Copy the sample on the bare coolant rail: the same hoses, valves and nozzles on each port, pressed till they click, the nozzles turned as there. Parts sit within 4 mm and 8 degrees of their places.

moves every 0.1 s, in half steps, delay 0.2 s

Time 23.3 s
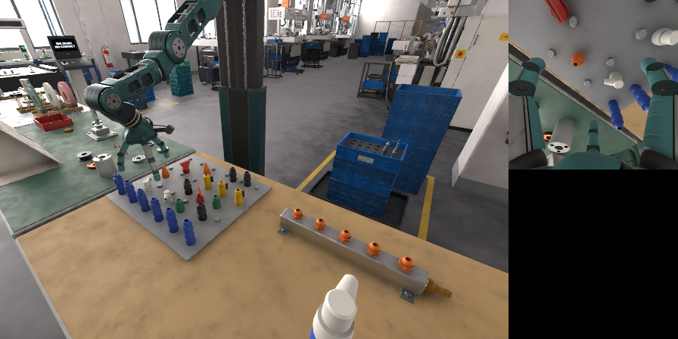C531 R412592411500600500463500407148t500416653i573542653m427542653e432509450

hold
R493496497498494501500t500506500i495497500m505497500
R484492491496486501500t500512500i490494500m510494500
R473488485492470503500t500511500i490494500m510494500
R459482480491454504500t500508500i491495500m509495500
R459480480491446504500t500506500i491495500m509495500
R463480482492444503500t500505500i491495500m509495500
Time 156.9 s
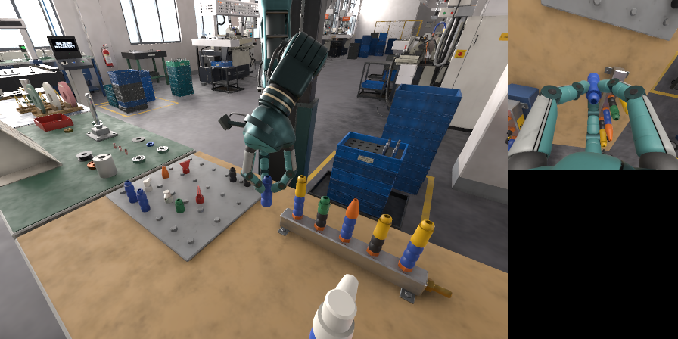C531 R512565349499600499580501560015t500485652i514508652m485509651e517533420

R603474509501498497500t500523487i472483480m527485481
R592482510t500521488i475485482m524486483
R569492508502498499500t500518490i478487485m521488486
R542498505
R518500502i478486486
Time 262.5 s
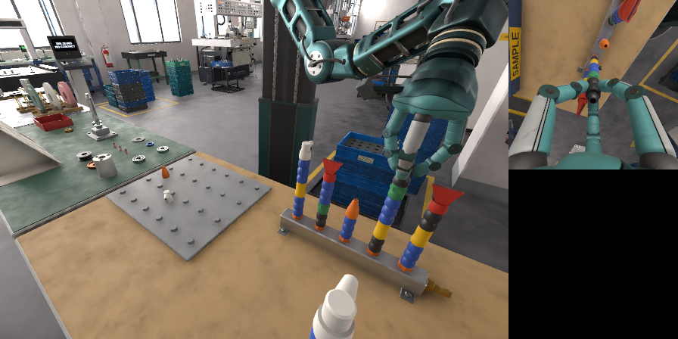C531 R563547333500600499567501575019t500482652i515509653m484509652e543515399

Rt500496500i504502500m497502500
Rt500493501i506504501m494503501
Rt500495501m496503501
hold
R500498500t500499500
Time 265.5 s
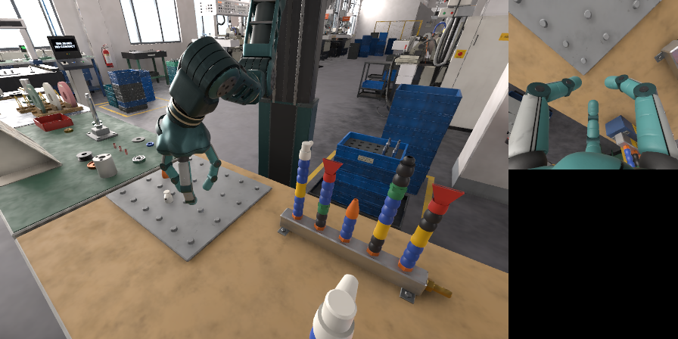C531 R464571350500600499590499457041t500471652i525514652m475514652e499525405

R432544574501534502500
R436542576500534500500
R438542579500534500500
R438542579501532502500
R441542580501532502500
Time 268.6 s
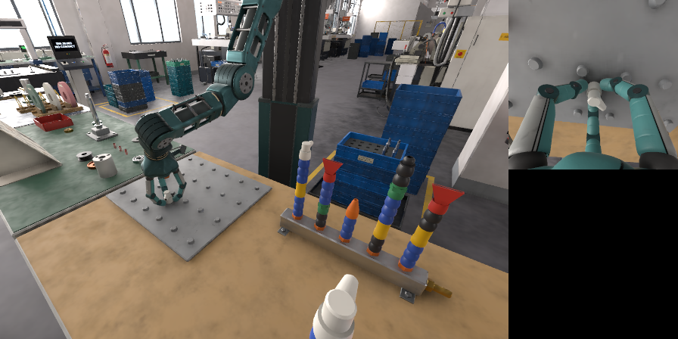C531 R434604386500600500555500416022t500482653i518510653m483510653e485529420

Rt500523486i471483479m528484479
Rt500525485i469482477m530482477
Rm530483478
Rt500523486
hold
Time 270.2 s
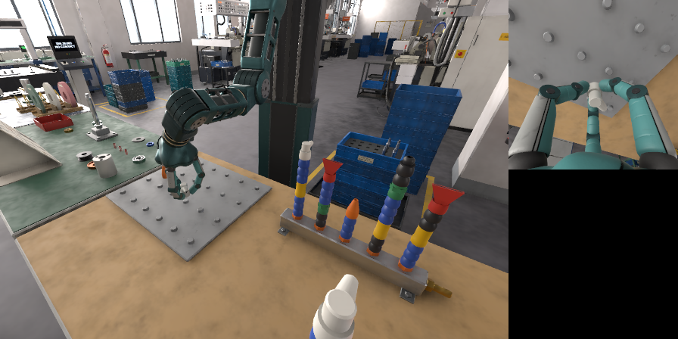C531 R456587372499600500584501445018t500485651i516509652m485509651e499533422

R569460462500462500500
R569460462500462500500
R569460462499464498500
R569458462499464498500i469482477m530484479
R569458462500462500500
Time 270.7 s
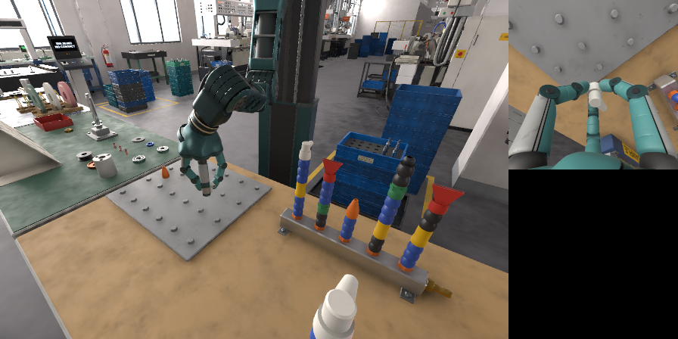C531 R474577362499600500597500477018t500485651i516509652m485509651e506534421

R568460465502462499500m530484479
R570460468502464499500m530484479
R572460470499464498500m530484479
R572460470499462498500t500522487m530484479
R573460472500462500500m530484479
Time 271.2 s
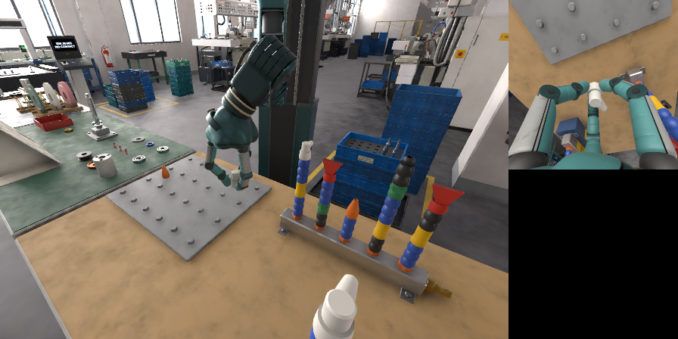C531 R493566352499600500599501512018t500485651i516509652m485509651e512532416

R573458472500462500500m530484479
R572458474499464498500m530485479
R572460474501464497500m530485479
R573460476502462499500m530485479
R575460478500462500500i468482476m530485479
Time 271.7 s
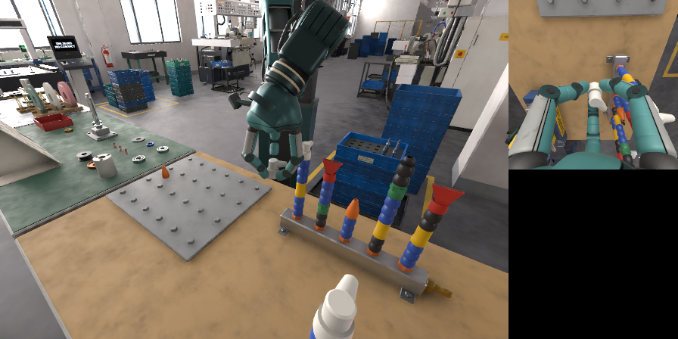C531 R513555345500600500589500545018t500485651i516509652m485509651e519529410

R576460479499464498500i468482476m530485479
R576460479499464498500i468482476m530485479
R575460482500462500500i468483476m530485479
R575460482500462500500m530485479
R575460482500464500500i468483476m530485479
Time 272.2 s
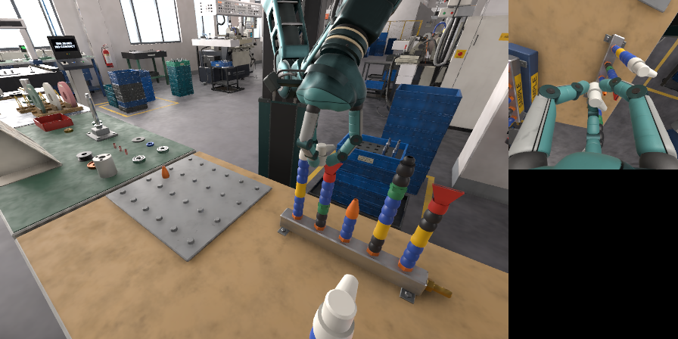C531 R533544340499600500568501573018t500485651i516509652m485509651e528524404

R578462483499464498500m530485479
R579466484499462498500m530485479
R577470485500462500500m530485479
R575476485502464499500m531485479
R560492488501472497500i468483476m531485479
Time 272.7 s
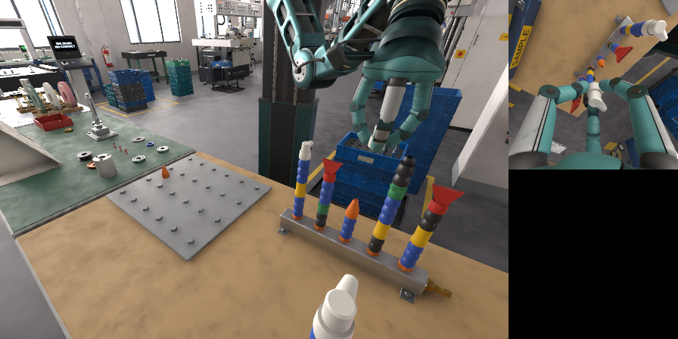C531 R554534335499600500539501592018t500485651i516509652m485509651e538517399

R540506492499482498500i468483476m531485479
R519508496499490498500i468483476m531485479
Ri468483476m531485479
Ri468483476m531485479
Ri468483476m531485479
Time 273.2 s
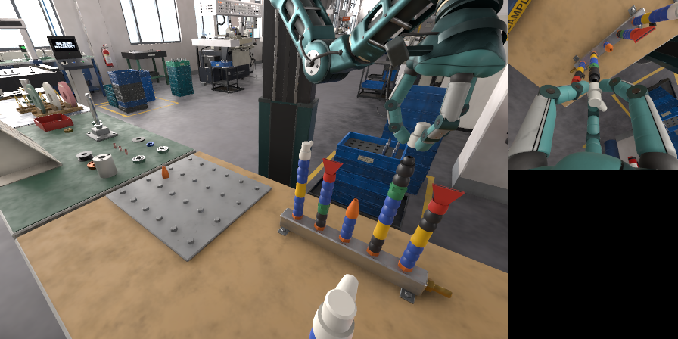C531 R563534333500600500524500597018t500485651i516509652m485509651e541514398

Ri468483476m531485478
Ri468483476m531486478
R500508500i468483476m531486479
R499522498501500502500i468483476m531486479
R498528497501498502500i468483476m531486479
R499524498i468483476m531486479
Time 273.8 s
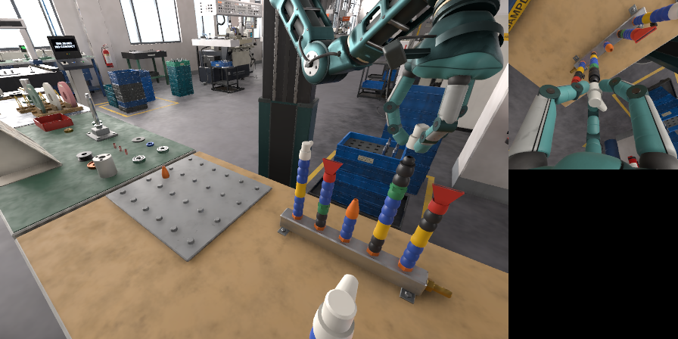C531 R563536333500600500525500597018t500485651i516509652m485509651e541515398

R500518500500500500500i468483476m531486479
R500516500i468483476m531486479
R498514501i468483476m531486479
R498516501i468483476m531486478
R498520501i468483477m531486479
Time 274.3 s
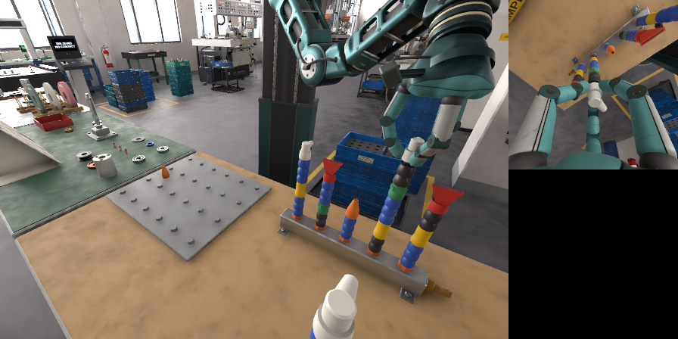C531 R563541333500600500524500597018t500485651i516509651m485509651e540516400

R498522501i468483477m531486479
R500522500i468483477m531486479
Ri468483477m531486479
Ri468483477m531486479
Ri468483477m531486479
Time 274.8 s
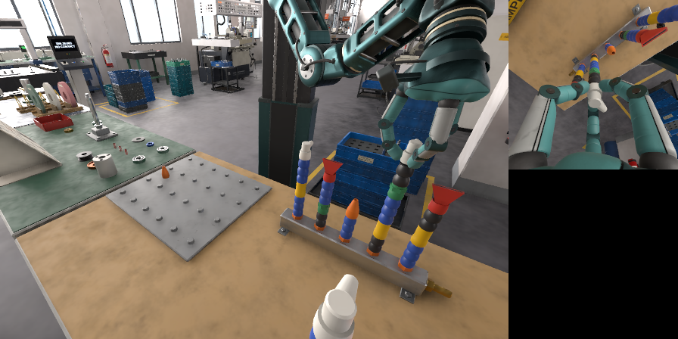C531 R563542333500600499524501597017t500485651i516509651m485509651e540517400

Ri468483477m531486479
R501502497500500500500i468483477m531486479
Ri468483477m531486479
Ri468483477m531486479
Ri468483477m531486479
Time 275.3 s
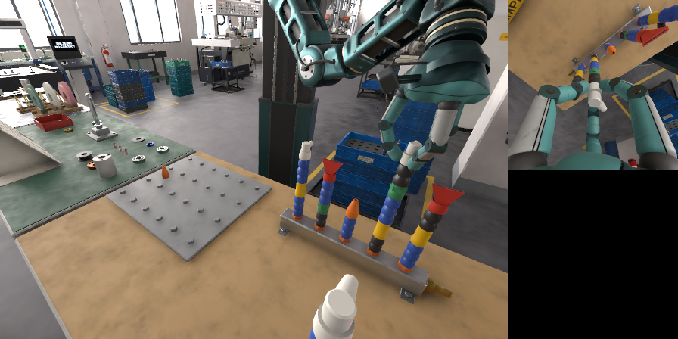C531 R563542333500600499524501597017t500485651i516509651m485509651e540517400

Ri468484477m531487479
Ri468484477m531487479
R500500500i468484477m531487479
Ri468484477m531487479
Ri468484477m531487479
Ri468484477m531487479
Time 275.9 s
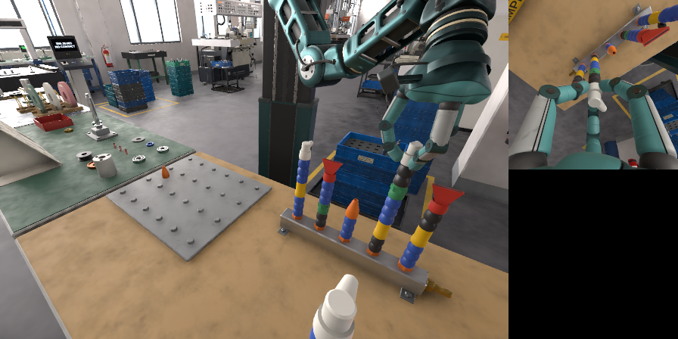C531 R563542333500600500524500597017t500485651i516509651m485509651e540517400

Ri468484477m531487479
Rt500516492i476488485m523490487
Rt500505498i492496497m507497497
Rt500499500i501500500m499500500
hold
Rt500499499i501501499m499501499
Rt500498500i501501500m499501500
Rt500493500i505503500m495503500
Rt500489501i508505501m492505501
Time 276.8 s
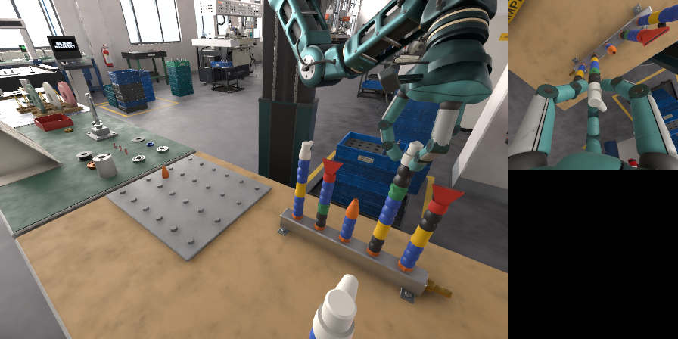C531 R563542332500600500524500597023t500482651i519511652m482510651e540517400

Ri506503501m494504501
hold
R500496500
R498482501501500502500
R499466503
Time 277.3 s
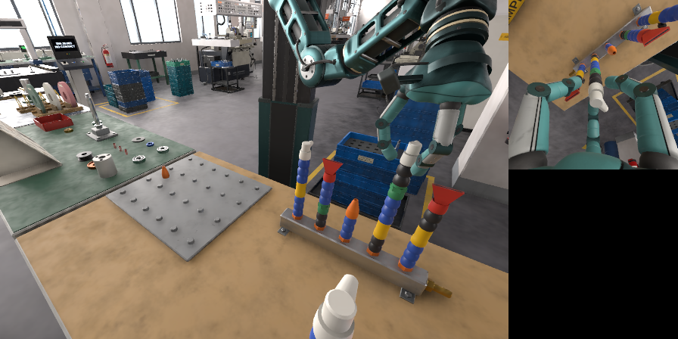C531 R563542332500600500524500597041t500471652i525515653m475514652e540517400

R499452503
R501448504
R508456512494500499500
R520474522486498500500t500503500i497498500m503498500
R542498539474492508500t500505500i495497500m504498500
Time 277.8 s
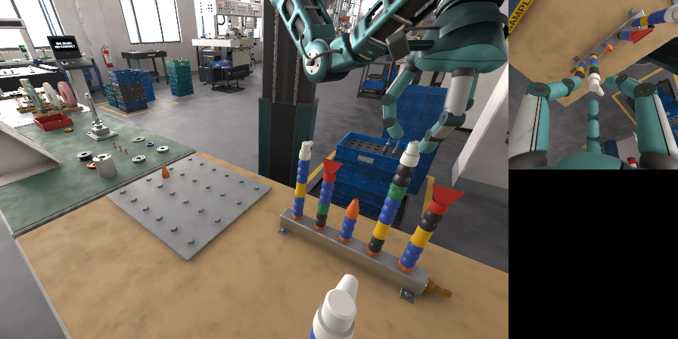C531 R563531333499600499524501597041t500471652i525515653m475514652e542514397

R558522550468486517500m504497500
R562552540470480528500t500505500i495497500m504497500
R554574521476478536500t500505500i495497500m504497500
R541588503478476539500t500505500i495497500m504497500
R533590492480474541500t500505500i495497500m504497500
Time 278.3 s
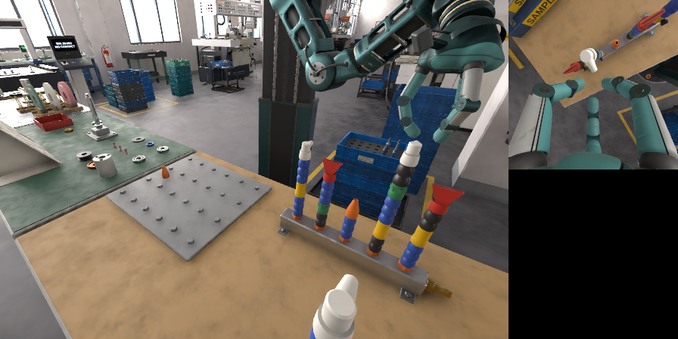C531 R576539342483595473507528596027t500478652i519511653m481511653e548523415

R526590485481472540500t500505500i495497500m505497500
R519590482485470537500t500505500i495497500m505497500
R514594481486468536500t500505500i495497500m505497500
R508592480489466534500t500505500i495497500m505497500
R505574482495472525500t500505500i495497499m505497499
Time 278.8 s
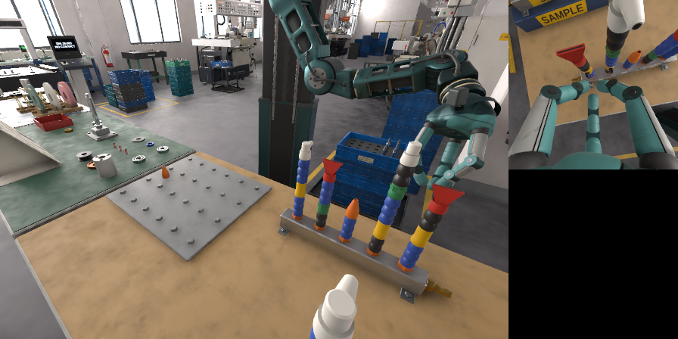C531 R582560338462580454474539588012t500485652i512507653m487507653e548526422

R500554486499480516500t500505500i494497499m505497499
R497528492498490508500t500505500m505497500
R497510499499496503500t500505500
Rt500505497i493496496m506496496
Rt500515492i481489488m517490488
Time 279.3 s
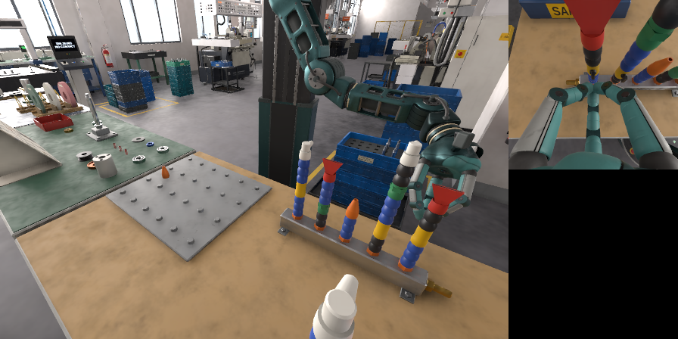C531 R583574335458571443451535580000t500492654i507504654m493504654e548526422

Rt500523485i471483477m528484477
R499510498t500527482i467481471m532482472e500512500
R499528498e500528500
R500542500t500526482e502540499
R502546499e502542499
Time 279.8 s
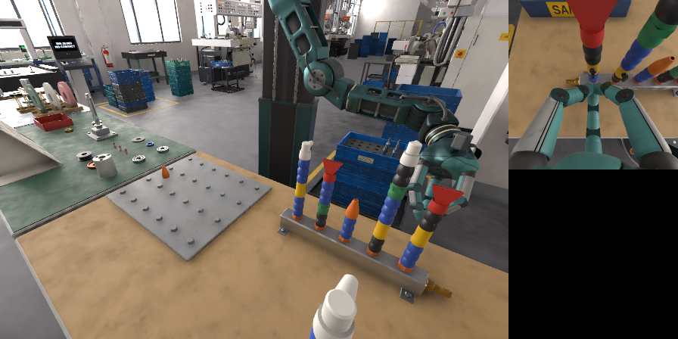C531 R583577335458571443451535580000t500494652i505503653m494503652e548529422

R502544499e502542499
R500534500e498540501
R498516501e498524501
hold
hold
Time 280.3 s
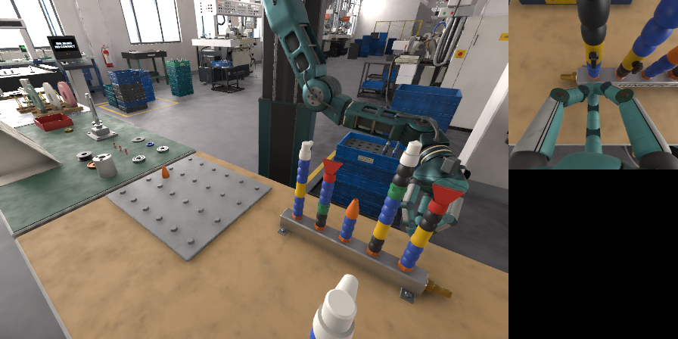C531 R583587335458571443451535580000t500494652i505503653m494503652e548539422

hold
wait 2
R501502497502500499500
R491512487
R480522475
R481524476
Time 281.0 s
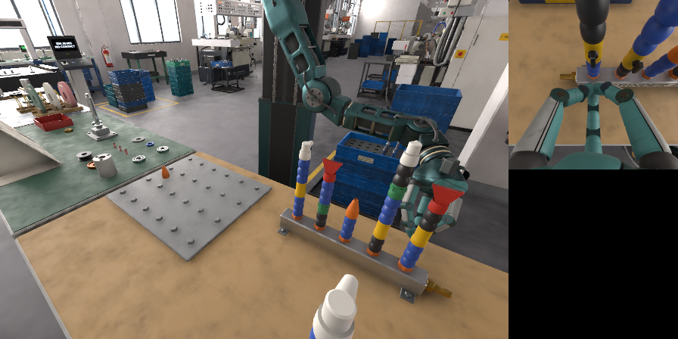C531 R583587334459571444451535580000t500494652i505503653m494503652e548538421

R490518485
R494514492
R494510495
R497508495
R494508495
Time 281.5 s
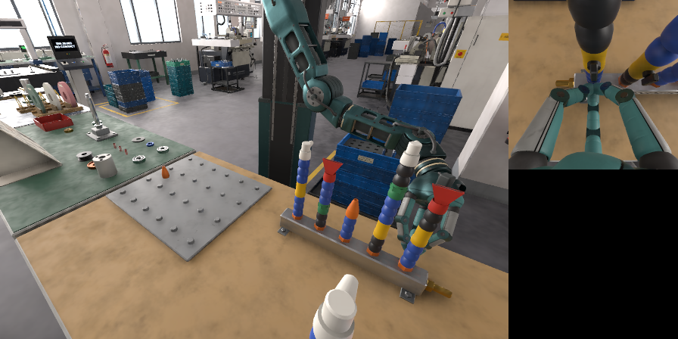C531 R579592330458571444452535580000t500494652i505503652m494503652e548537419

R494510495
R494512495
hold
hold
R500500500
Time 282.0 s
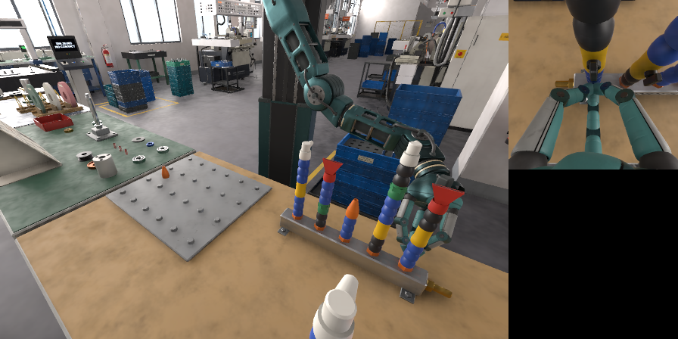C531 R579593330459571443451536580000t500494652i505503652m494503652e548536418

R505488507
R515472521
R519464538
R495474545
R463490545
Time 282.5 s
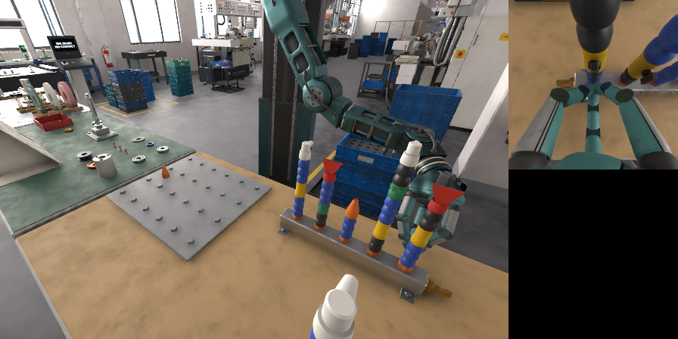C531 R580590331458571444452535580000t500494652i505503652m494503652e548538420

R444500541
R443504534
R454514507
R469522483
R482522478
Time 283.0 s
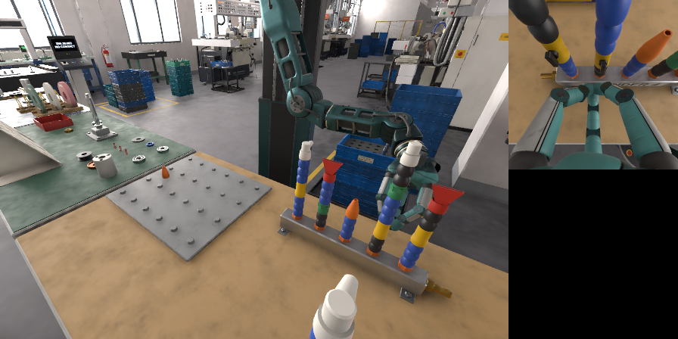C531 R571587343459572444451535580000t500494652i505503652m494503652e535546432

R491518484
R495514489
R495510493
R495508496
R497508495
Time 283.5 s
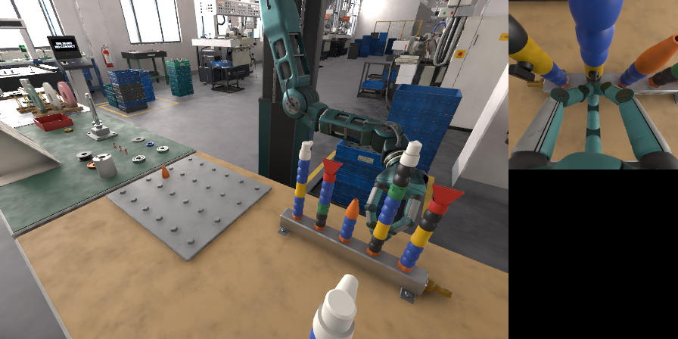C531 R567592339458571444452535580000t500494652i505503652m494503652e535546430

R497510495
R495512493
hold
hold
R500502500
